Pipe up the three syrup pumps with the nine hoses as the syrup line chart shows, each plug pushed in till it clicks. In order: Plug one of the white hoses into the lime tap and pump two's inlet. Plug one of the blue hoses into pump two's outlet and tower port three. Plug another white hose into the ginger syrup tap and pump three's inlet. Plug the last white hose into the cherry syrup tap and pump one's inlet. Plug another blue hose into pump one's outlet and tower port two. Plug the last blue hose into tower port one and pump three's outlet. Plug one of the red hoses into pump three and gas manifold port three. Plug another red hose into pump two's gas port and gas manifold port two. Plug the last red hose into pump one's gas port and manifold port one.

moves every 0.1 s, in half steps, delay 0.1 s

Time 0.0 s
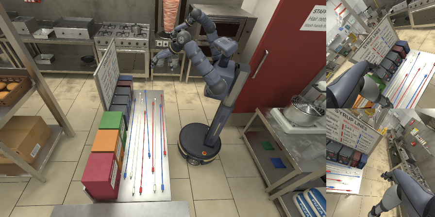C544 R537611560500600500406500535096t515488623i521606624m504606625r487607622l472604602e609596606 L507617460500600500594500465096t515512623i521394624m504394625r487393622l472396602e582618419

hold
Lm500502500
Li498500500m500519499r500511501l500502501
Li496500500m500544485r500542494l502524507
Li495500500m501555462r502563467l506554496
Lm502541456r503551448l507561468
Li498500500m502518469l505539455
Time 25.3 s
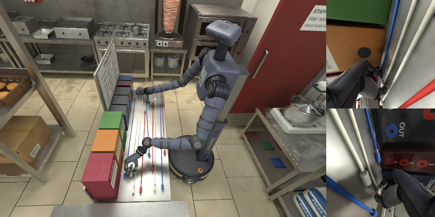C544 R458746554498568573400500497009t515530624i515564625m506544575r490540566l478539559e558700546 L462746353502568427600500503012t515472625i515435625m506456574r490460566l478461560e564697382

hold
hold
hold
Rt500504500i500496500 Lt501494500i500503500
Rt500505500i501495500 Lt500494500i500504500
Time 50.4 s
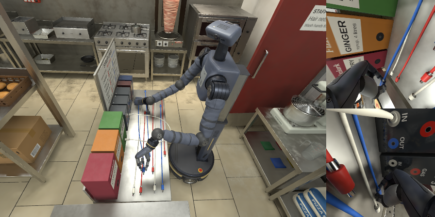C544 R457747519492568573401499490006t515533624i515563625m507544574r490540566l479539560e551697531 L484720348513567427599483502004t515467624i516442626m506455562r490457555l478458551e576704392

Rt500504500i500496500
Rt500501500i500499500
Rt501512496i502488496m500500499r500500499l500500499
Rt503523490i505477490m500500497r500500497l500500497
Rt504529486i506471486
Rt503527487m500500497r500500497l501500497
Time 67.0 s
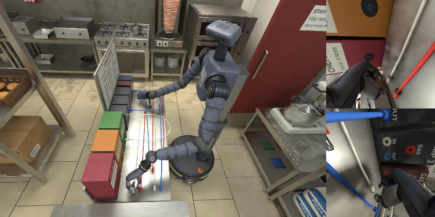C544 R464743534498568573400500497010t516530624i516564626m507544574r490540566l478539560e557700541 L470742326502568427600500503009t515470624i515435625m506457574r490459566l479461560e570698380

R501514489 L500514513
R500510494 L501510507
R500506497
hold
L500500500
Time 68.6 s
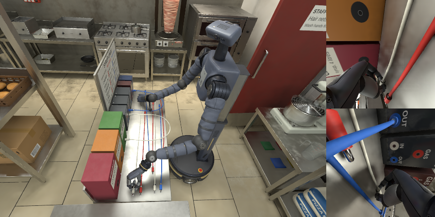C544 R464747531498568573400500497003t515534624i516559625m507544571r490540562l479539556e557700538 L470747329502568427600500503002t515465624i516441625m507456572r490459563l479461557e569699383

Rt502513496i502486496m500500497r500500497l500500498 Lt503478491i504522491m500500497
Rm500500497r500500497l500500498 Lt502486495i503514495m500500497r500500497l500500498
Lt502485495i500515494m500500497l500500498
Rm500500497r500501498l500501498 Lt503483494i498519492m500500497r500499497l500500498
Lt504482493m500500497l500499498
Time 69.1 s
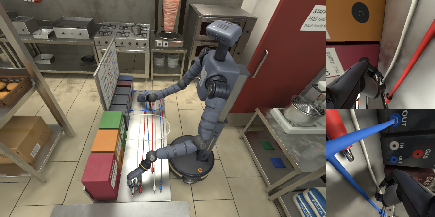C544 R464747531498568573400500497003t515534624i516559626m507544566r491540558l479539553e557700538 L470746329502568427600500503002t514466624i517441625m507456567r491460559l479460554e569699383

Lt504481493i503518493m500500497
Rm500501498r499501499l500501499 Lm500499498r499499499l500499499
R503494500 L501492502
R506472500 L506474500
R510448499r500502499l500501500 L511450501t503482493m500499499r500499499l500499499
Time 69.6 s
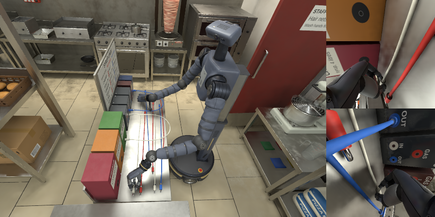C544 R464746531498568573400500497004t515534624i516559626m507545563r490541557l478541551e557700538 L470746329502568427600500503003t515466624i517441625m507455563r490458557l479459552e570699383

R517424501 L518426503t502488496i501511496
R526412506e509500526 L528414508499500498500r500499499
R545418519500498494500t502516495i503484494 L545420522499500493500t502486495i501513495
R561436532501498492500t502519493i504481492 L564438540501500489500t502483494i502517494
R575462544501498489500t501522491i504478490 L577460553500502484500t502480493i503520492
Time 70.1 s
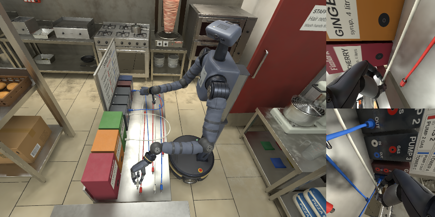C544 R472725532498568573400502496004t516534624i516559626m507545563r490543556l478542551e561701544 L479726333504568427600497502003t517465624i516440625m507454563r490457556l478458551e578697377

R583482550503498485500t501525490i503475488 L584480557500502482500t501477491i504523490
R585492553503498485500t502527488i502472486 L586490560499502480500t501475489i505525488
R585494553501498486500t504528488i501470485 L586492560499502480500t501473488i504528487
R585494553501498486500 L586494560500502479500t502473488
R584494552504496486500i505471485e559486560 L585492562501502480500
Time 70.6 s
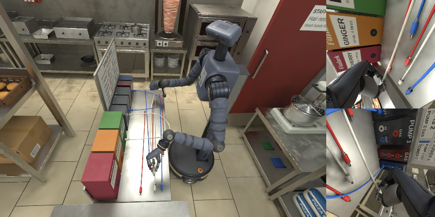C544 R495721546504568573401514493003t515534624i516559626m507545563r490543556l478542551e576703558 L502721349513566426598481499002t516465623i517440625m507454563r490457556l478458551e595698378

R584494552504496486500t504529487 L586492563500502482500
R584494552503498485500 L586494563499502480500
R584494552501498486500 L585494562500502479500
R584494549501496486500t503528487i505472486 L585492562500502479500
R580492544501494483500t503527488i505473487 L582490561499504477500
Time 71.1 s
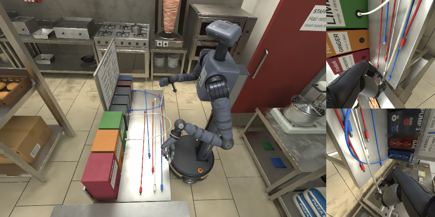C544 R519719559510566575404527489003t516534624i516559625m507545563r490543556l478542551e594697574 L525719366522563426593463496002t516464623i517440625m507454563r490457556l478458551e610696382

R563488533503490482500t502528488i505472486 L565490555499510477500
R523484502504480483500t502525490i504474488m500500499 L523486533497518479500
R485482473505472485500t502524491i504475489 L484484512495526478500
R465480459505470485500t502527489i505473487 L463484500495532478500t503475489i504527487
R461480457505468485500t502524490i505475488 L461484497497532481500t502478491i503525489
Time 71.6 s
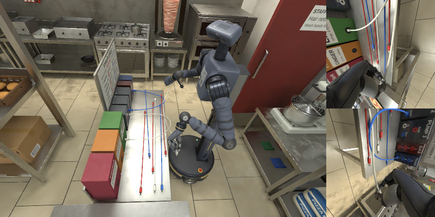C544 R527714561505562579413541474003t517534624i516559626m507545562r490543556l478542551e601690583 L533714376520556419582446483002t516464623i517440625m507454563r490457556l478458551e612695381

R465482456505466488500t501521491i504478490 L463482497497532484500t502480492i503522490
R468482454502466490500t501524490i505475488 L466480500497534487500t501487495i501515494
R468482451500464494500t500519493i503479491 L466482500497536490500t501490497i500513495
R467484446500464497500t500515495i500482493l500500499 L463484497498536494500t501488496i501515495
R468486441497464500500t500512496i500486494 L465486496499536496500t501489497i502513496
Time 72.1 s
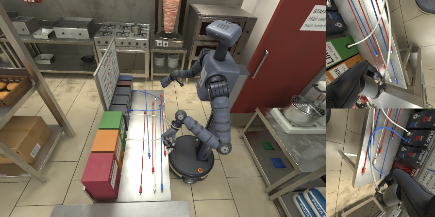C544 R516709548485559579430550449003t516535624i520559626m507545562r490543556l478542551e586693580 L522709375500551414565435461003t517466624i516440625m507454563r490457556l478458551e601692371

R468488441496462501500t501512496i498485494 L466488495500538497500t500488496
R470488441495462504500t502513496 L468490496500538500500t500489496
R469488442495464504500t502515495i503484494l500500501 L468488496500536500500t500487495i503515494
R466490442494464502500t501513496i502486495 L466490495500536500500t500485495i503517494
R460496442494462502500t501515495i503484494 L461494494500538500500t499489496i502514495
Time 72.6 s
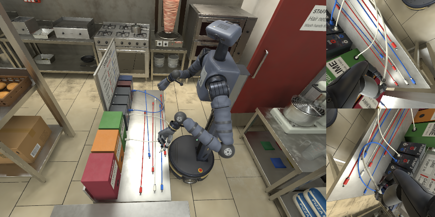C544 R506706531457560567451547427003t516534624i516559625m507545562r490543556l478542551e577694576 L512706374471551419546433442003t517465623i516440625m507455562r490457556l478458551e599685362

R450506445490464503500t501518494i503481493l501500500 L449502493506536500500t499487496i502515495
R440520449484466503500t502521492i504478491 L441514493508532501500t500484495i503518493
R429536458480470501500t502524490i505475489 L431526493513530502500t500481493i504521491
R422548464477474501500t503527489i506472487m500500501 L425534493515526503500t501478491i505524489e467496492
R419554470474478501500t503529487i506471485 L423540493517520501500t501475489i505527487e459504498
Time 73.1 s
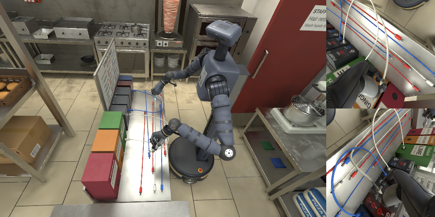C544 R489712516438566543476536410003t516534624i516559625m507545562r490543556l478542551e570693575 L495710373447555436526438426003t517465624i516440625m507455562r490457556l478458551e595677355

R417558474474482501500 L423544493520518501500t501473488i506528486e453506501
R417560477474482501500 L423546493520518501500e450506503
R418560475474482501500 L424546492518518503500e447508509
R419558477474482501500 L425544493518518503500e445510513
R425556477474484501500 L429542495518516503500e442514518
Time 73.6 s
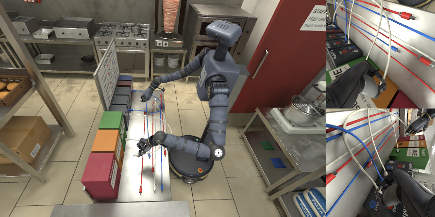C544 R466728507433573515493514401003t516534624i516558625m507545563r490543556l478542551e562691571 L473722372437564455513452413002t517465623i516440625m507455562r490457556l478458551e582679355

R435546482480486501500 L441536496514514501500
R452534491486490502500 L458526497511510501500
R478516495 L479512500506506500500t501475489
Rt503528488i506472486 Lt500483494i504520492
R501498502498500501500t502520492i504479491m500500499 Lt498490497i502513496
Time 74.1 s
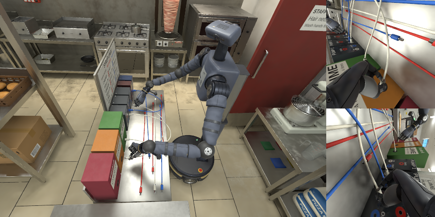C544 R453737503432573499502500400003t516534624i516559625m507545563r490543556l478542551e551689565 L461729371433567468505461408002t517465624i516440625m507455562r490457556l478458551e570682359

Rt501512496i502487495r500500499
hold
Rt501513496 Lt500489496i502513495
hold
R503500500
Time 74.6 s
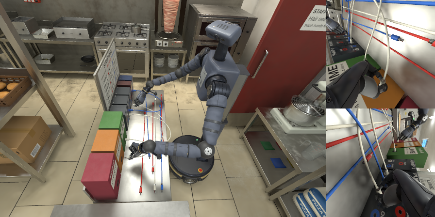C544 R453737503431573499502500400004t516533624i516559625m507545562r490543555l478542551e552689565 L461729371433567468505461408004t515466624i516440625m507455562r490457556l478458551e570682360

hold
hold
hold
hold
hold
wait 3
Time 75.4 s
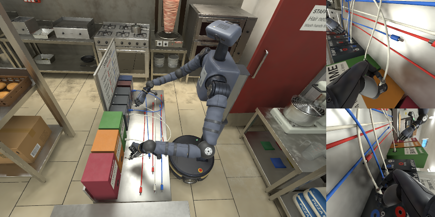C544 R453737503431573499502500400004t516533624i516559625m507545562r490543555l478542551e552689565 L461729371433567468505461408004t515466624i516441625m507455562r490457556l478458551e570682360

R496502498500500497500 L491516502
R493506498 L481530503
R492506499 L476524502
R492502499 L477512501
R490498498 L483504502
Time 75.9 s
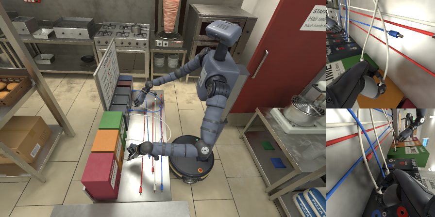C544 R452738503432574499502500400004t516533624i516559625m507545562r490543555l478542551e550689564 L457734371433567468505461408004t515466624i516441625m507455562r490457556l478458551e566683362

R489498499 L487500500
R489498502 L489498496
R489498502 L489498496
L492498497t501485495i502515494
R494498502t501517494i503484494m500500501 L493498498t502482494i503518493
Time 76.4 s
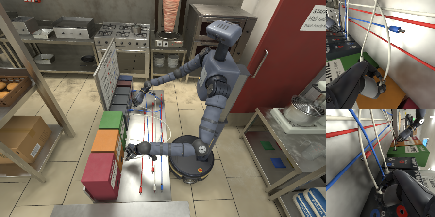C544 R450738503433574499502500400004t516533624i516559625m507545562r490543555l478542551e548688563 L454734371433567468505461408003t515466624i516441625m507455562r490457556l478458551e563684364

Rt501520493i504481493 Lt503479492i504520491
Rt501523491i504478491 Lt502476491i504523490
Rt501525490i503475489 Lt502474489i504526488
R493500501500498500500t503535483i504466481 L493498498t503465482i504533481
R489500502t504538480i506463477 L487500498502502499500t504464481i505535479
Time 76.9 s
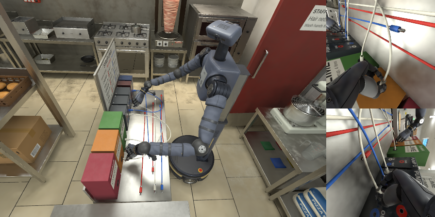C544 R449738503433574499502500400003t516534624i517559625m507545563r490543555l478542551e548688563 L454734371433567468505461408002t516465624i518441625m507455562r490457556l478458551e562684364

R483498504500498500500i507462477 L482498497502504499500t504464481i506536479
R478498505500496500500 L478496495500504500500
R475500505500494500500 L479498494499504498500
R474500507500494503500 L475496492500506500500
R470500508500494503500 L469498492500506500500
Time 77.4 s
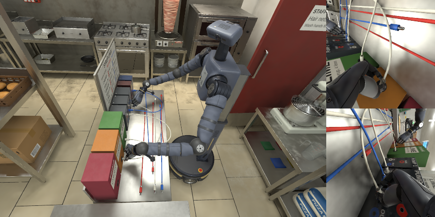C544 R448738503433574495507500400002t516535624i516559625m507545563r490543555l478542551e545687561 L453734371434569471500461408002t517464623i517441625m507455562r490457556l478458551e559683365

R465500509501494502500 L467498492500506500500
R462500509501496502500 L464498492500504500500
R465502509501498502500 L462498493500504500500
R468502509500498503500 L468498491
R465502509 L467500492500502503500
